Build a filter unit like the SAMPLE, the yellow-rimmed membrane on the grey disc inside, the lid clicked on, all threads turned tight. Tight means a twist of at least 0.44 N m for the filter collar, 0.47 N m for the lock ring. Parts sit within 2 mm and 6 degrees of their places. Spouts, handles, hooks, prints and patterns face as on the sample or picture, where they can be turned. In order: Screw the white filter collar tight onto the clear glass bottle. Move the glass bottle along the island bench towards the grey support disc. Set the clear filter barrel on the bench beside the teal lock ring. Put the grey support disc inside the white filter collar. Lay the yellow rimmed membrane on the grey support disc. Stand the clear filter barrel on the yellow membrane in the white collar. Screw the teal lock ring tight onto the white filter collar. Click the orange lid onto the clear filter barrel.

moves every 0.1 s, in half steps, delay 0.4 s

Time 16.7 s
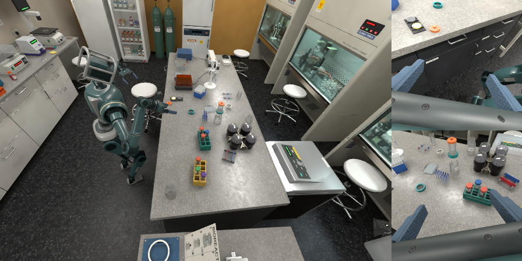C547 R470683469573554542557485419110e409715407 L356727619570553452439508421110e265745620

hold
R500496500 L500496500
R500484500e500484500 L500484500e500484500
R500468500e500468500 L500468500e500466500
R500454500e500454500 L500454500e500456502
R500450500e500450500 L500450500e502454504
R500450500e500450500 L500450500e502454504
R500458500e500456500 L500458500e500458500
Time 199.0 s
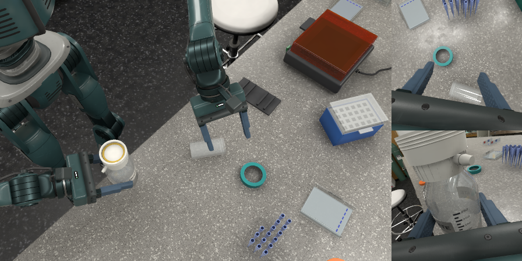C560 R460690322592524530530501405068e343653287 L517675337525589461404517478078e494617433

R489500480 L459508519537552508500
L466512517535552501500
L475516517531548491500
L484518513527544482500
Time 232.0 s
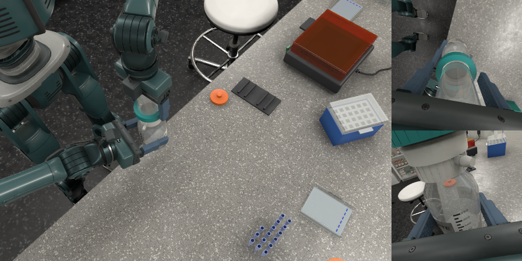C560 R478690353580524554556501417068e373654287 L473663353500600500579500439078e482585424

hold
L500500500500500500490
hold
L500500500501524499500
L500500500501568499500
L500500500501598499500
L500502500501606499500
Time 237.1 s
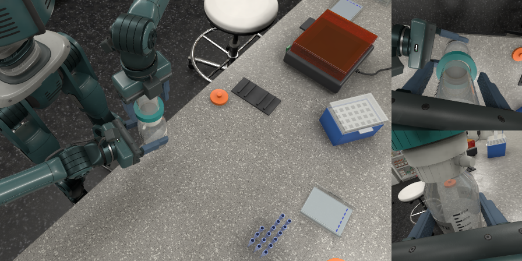C560 R478690353581524554556500417068e372655287 L473663353500600500572500569078e491608426

L500500500500500500500
hold
hold
L500500500500494500500
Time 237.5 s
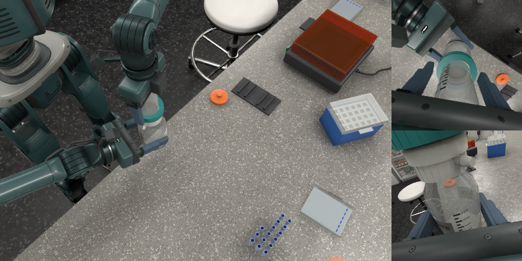C560 R478690353581524554556500417068e372655287 L473663353500600500540500592078e490606426

L500500500500454500500
L500498500500412500500
L500498500499394499500
L500500500497392500500e497482503
L499500501497390500500
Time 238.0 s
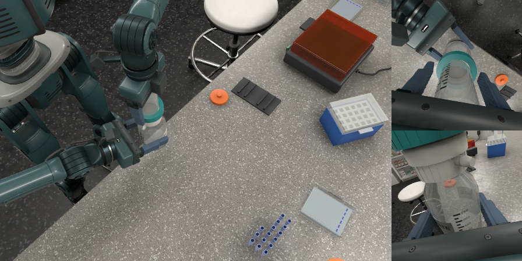C560 R478690353581524554556500417068e372655287 L473663353500600500534500594078e490606426

L500500500499388501500
L499500499499390501500
L500500500500392500500
L500500500500392500500e494480500
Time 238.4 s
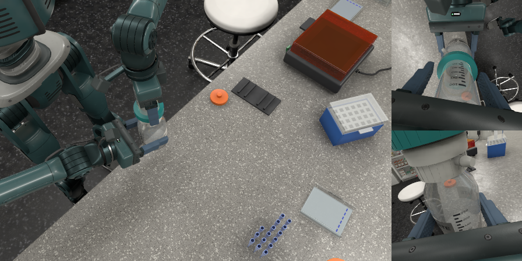C560 R478690353581524554556500417068e372655287 L473663353500600500457500590078e490604426

L500500500497390500500
L500498500499388499500
L499500501499390501500
L500498500499390501500
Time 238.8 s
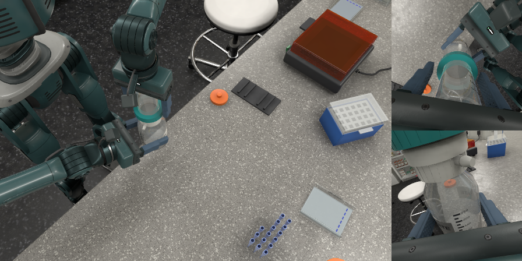C560 R478690353581524554556500417068e372655287 L473663353500600500404500530078e489601425

L501500501500390500500
L500500500500388500500e489476497
L499500499497390500500
L499498499497390500500
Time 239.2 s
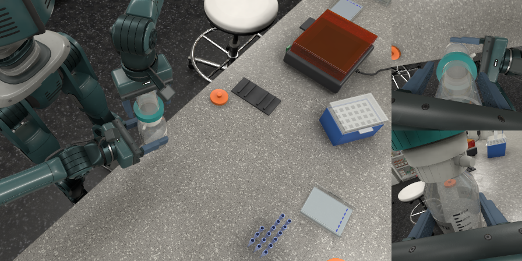C560 R478690353581524554556500417068e373655287 L473663353500600500414500449078e488597425

L500500500499390501500
L501500501500390500500
L500500500500390500500e484472496
L500498500499392501500
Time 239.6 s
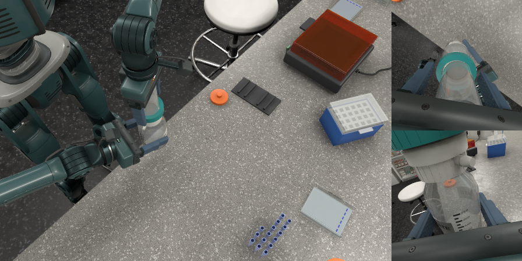C560 R478690353581524554556500417068e372656287 L473663353500600500480500402078e486593425

L500498500499398501500
L500500500500436500500
L500500500500476500500
hold
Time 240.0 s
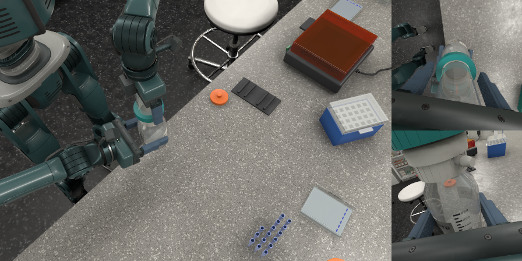C560 R478690353581524554556500417068e372655287 L473663352500600500567500426078e483587424

hold
L500500500500502500483
hold
hold
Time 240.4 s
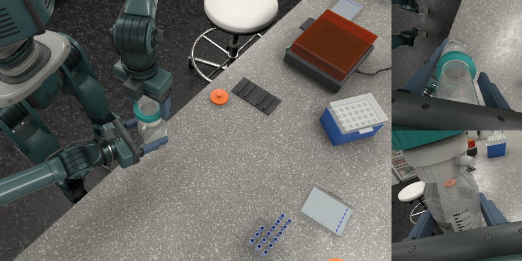C560 R478690353581524554556500417068e372655287 L473663353500600500586500448078e481585423

hold
L500500500
L500500500499500499491
L500500500499508499500
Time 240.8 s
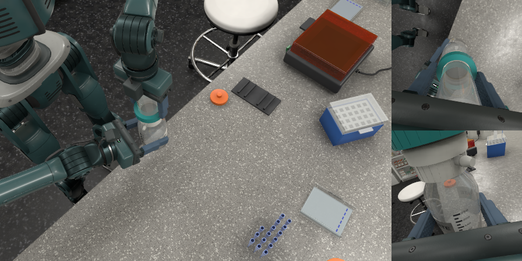C560 R478690353581524554556501417068e372655287 L473663353499600500585501448067e482585423

L500500500500546500500
L500500500501586499500
L501500499501606499500
L500502500501610499500
L500502500501610499500
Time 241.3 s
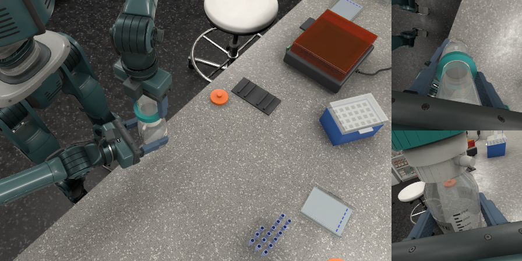C560 R478690353581524554556501417068e372655287 L473663353500600500584500446066e482585424

L500500500501610499500
L500500500500610500500
L500502500500610500500
L500502500501610499500
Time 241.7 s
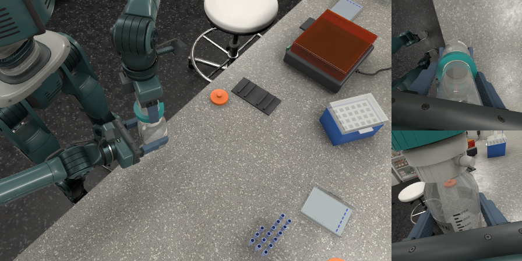C560 R478690353581524554556501417068e372655287 L473663353500600500527500404066e485590424

L500502500503610497500e504514499
L501502501503610497500
L501502501503610497500
L503502500501610496500
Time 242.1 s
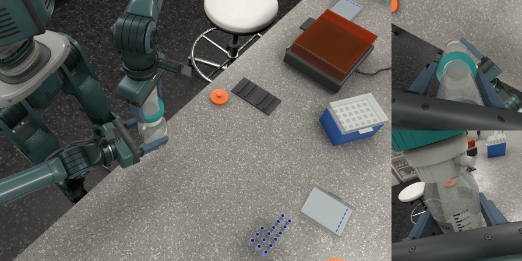C560 R478690354581524554556501417068e373655287 L473663353499600500447499415066e487595425

L503504500501610496500
L503504500501610496500
L503502500500610494500e501506499
L503502500500610494500
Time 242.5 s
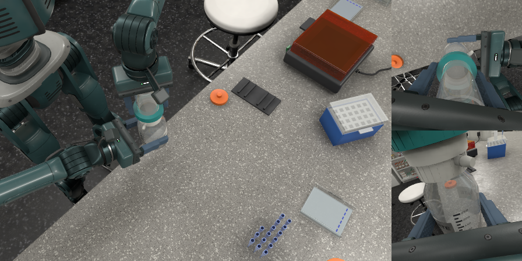C560 R478690354581523554555501417068e373655287 L472663353499600500402499482066e489599426

L501502499499610496500
L501502499499610496500
L501502499497610497500
L501502499499610499500
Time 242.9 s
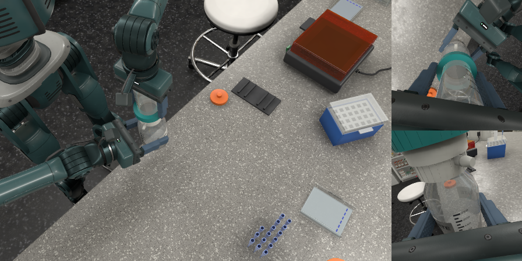C560 R478690353581523554556499417068e373655287 L473663353498600501420498560066e490603426

L500500500499610499500
L500500500499610499500
L500500500499610501500
L500500500499610501500e501504501
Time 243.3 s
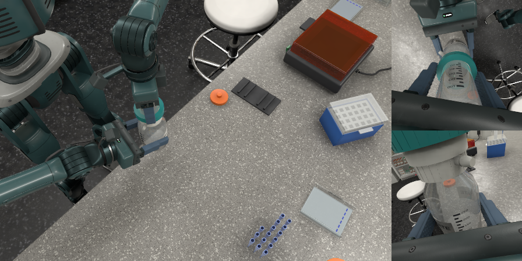C560 R478691353580525554556499417068e372656287 L473664353500600501501499600066e490606425

L500502500500610500500
L499500501501610501500
L499500501501604501500
L500502500500564500500
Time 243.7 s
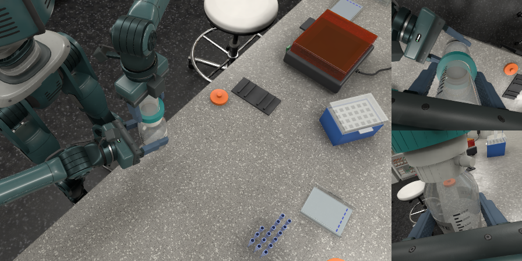C560 R478691353580525554556500417068e372655287 L473664353500600500567499574066e491608425

L499502501500522500500
hold
hold
L500502500501500501512
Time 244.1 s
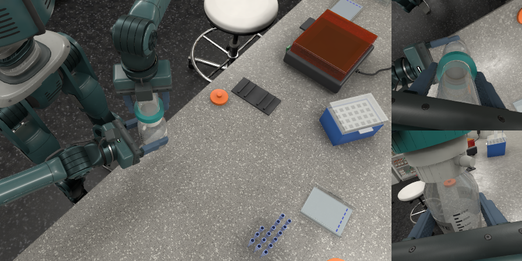C560 R478690353580525554556501417068e372656287 L473663353500600500600500502066e491609426

R500496500
hold
hold
hold
